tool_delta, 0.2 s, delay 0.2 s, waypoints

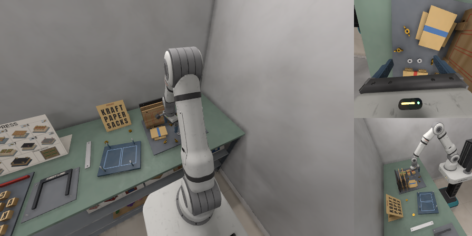R -45 650 557, 1 100 -1, -63 1 78, 110. Base. Camera 1644, 0 71 70, 100 0 0

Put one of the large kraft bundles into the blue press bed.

R551578546499500532500 B500500500
